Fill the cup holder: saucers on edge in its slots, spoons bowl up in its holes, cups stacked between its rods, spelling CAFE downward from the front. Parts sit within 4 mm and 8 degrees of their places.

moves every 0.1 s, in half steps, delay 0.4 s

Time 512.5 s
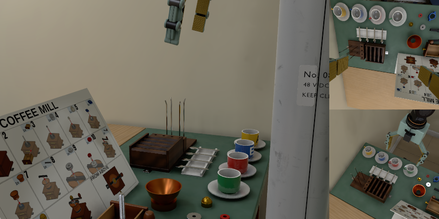C514 R514511489484597520458511410176e563376373

hold
B498500506
B491500519
B483500538
B475500554
B472501563
B471503564
B475504558
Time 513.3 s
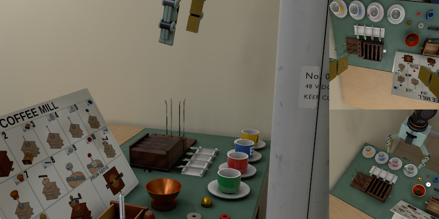C514 R504511483482597518463511408176e559376370

B481504545
B489503527
hold
hold
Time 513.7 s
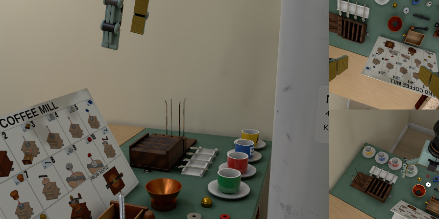C514 R470511456480597516480512403176e544376354

hold
hold
hold
R500500500508466495460
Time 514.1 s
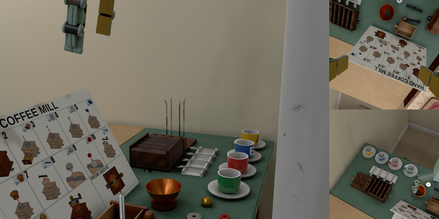C514 R462510449480597515485512402176e541376350

R500500500515434490460
R500500500519418486460
R500500500517418486460
R500500500517418488460
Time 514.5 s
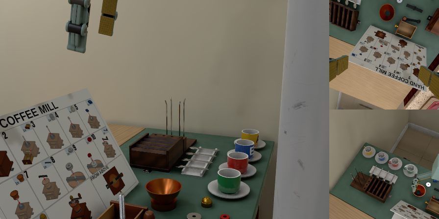C514 R462511449479597515493513401176e541376350

R500500500517420488460
R500500500519420488460
R509506505519426486467
R547522523522448484500
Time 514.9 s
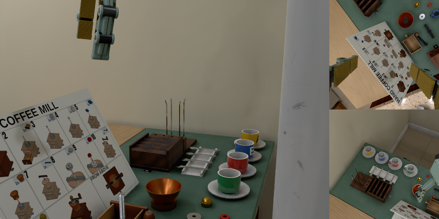C514 R462511449479597515551523417132e541376350

R581536542526470483500
R595544548527478485500
R598546550526478483500
R596548550526478481500
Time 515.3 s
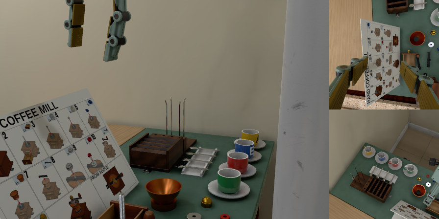C514 R465512451481597518587525457086e541376350

R596548548526478481500
R596550548526476481500
R595550546524474481500
R595552544522474482500
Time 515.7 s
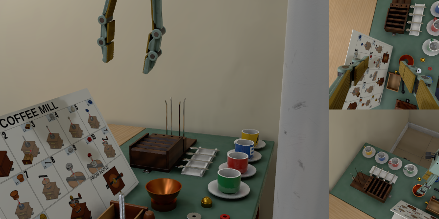C514 R485522461486594532595522477086e546375351

R597552544520472484500
R595552544517472486500
R593552545515472488500
R585546541513474491500
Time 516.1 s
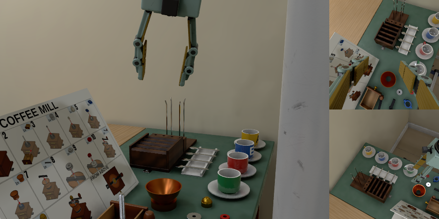C514 R504532471489589544599513500086e550376356

R580540536511476493500
R583538540510476495500
R591544545510474499500
R593552545510470501500
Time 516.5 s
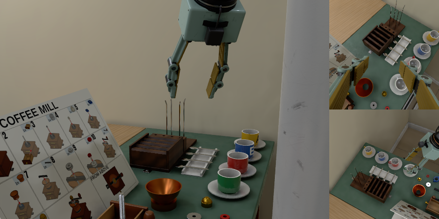C514 R522544479485585551597504522086e555379366

R589554541512470503500
R587556539513470505500
R582556538513470507500
R580554536511470507500
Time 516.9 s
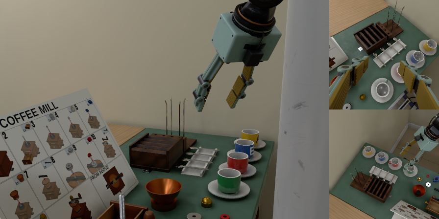C514 R539554487475581553591501542086e566385380

R572550531511472509500
R561544526511476509500
R548536517509482509500
R531522511507488505500
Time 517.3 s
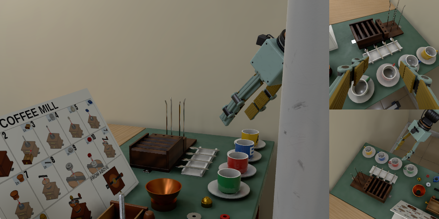C514 R556565495460576551579500561086e584396398

R515510507504496504500
hold
hold
hold
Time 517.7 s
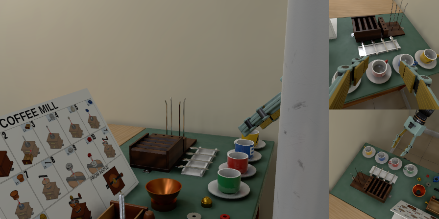C514 R566573499448570549569500573086e598406409

hold
R499502510502514504500
R498504520503528508500
R497506526503538508500
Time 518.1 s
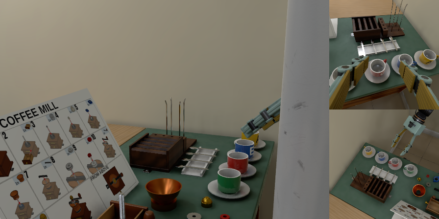C514 R567573499448569549569501572086e599407410

R497506526505540506500
R497506528506540503500
R497508528506540501500
R499508528506540499500
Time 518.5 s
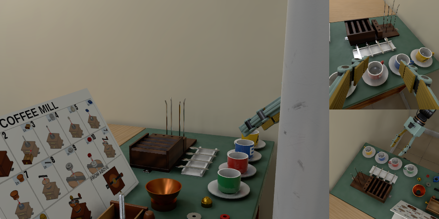C514 R566574503453567558579503561086e596408411

R499506528506540495500
R497508530505540493500
R495508531505540491500
R497508530505542489500
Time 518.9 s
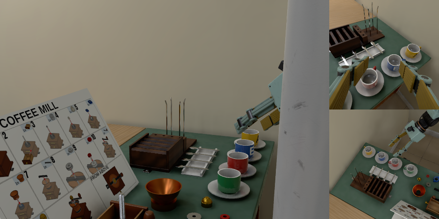C514 R566575508469563571593504537086e587409414

R497506528505542489500
R497506528505542489500
R497508528503542490500
R495508529503542490500
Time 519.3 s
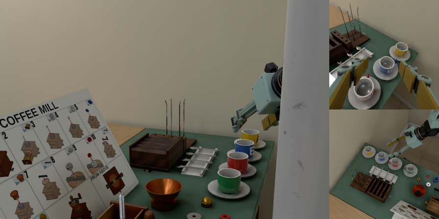C514 R566577515491562578599499512086e573411417

R495508527503542492500
R497506526503542494500
R497506524504544496500
R497506524504542500500
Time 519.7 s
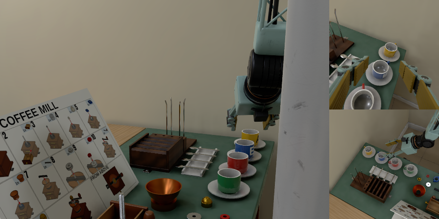C514 R565578521515560578599495485086e557415419

R494508523502542502500
R496510523502540504500
R494514521501540506500
R498520516501536508500
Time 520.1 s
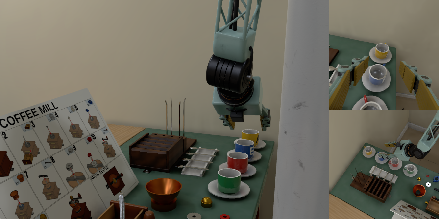C514 R565579526537559572591494458086e544420422

R497524514499530508500
R497524508499520506500
R498520502498512504500
R500512500
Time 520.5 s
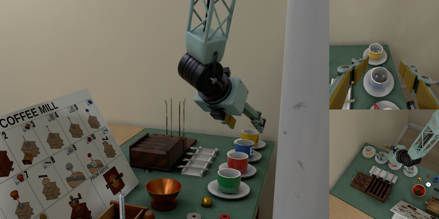C514 R564582530552561560576498435086e536427426

hold
hold
R500498500500500500500
hold
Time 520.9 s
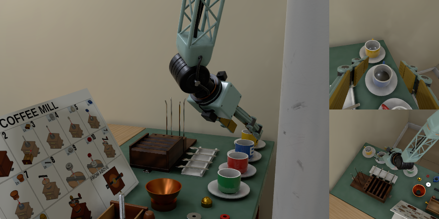C514 R564586531556563553569500427086e534431429

hold
hold
hold
hold
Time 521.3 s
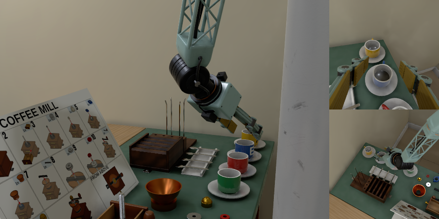C514 R564586531556563553569500427086e534431429

R502500502
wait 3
R500522498500500500490
R500544498
R498558500
R498552500
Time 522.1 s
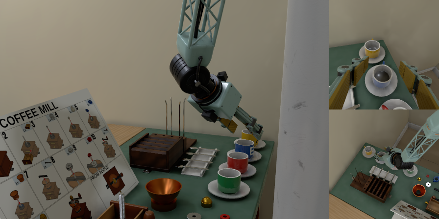C514 R564586532556563553569500427086e534431429

R500540500
R500530500
R500514498
hold
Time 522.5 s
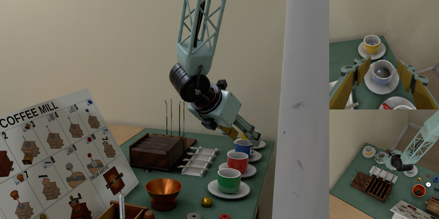C514 R564595532557563553568500427076e533438434

R500500500
R500500500500500500477
hold
hold
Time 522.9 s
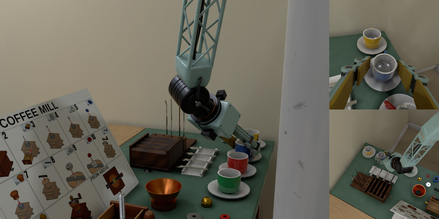C514 R564600531557563553569500427076e532441435

hold
hold
hold
R500500500500500500492
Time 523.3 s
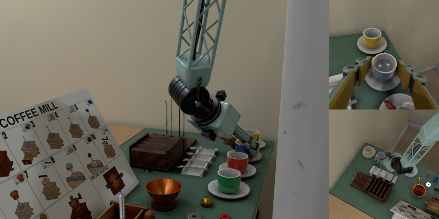C514 R564600531557563553569500427059e532441435

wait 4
R498460502502498502500
R493420507504498502500
R479396512502494504500
R462404524500490502500
R445412536500486500500
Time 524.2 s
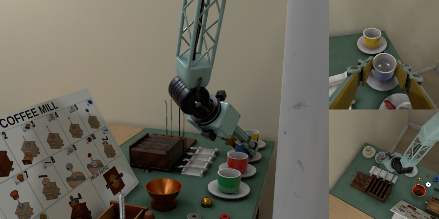C514 R564598532557562554569500428059e532440434

R430416543498482500500
R425422548498480498500
R423422548498478500500
R421424550500476500500
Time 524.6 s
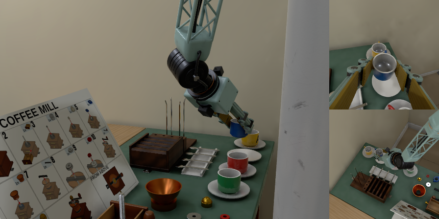C514 R557578536551563558574502433059e534426425

R421428550500476500500
R415440555502476500500
R409452558504478502500
R404468562506480501500
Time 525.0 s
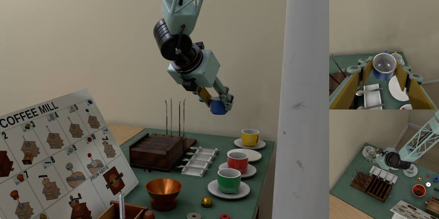C514 R541562546544564563582500443059e531420418

R404486560508482501500
R421508550506484499500
R445520536504488500500
R474524519
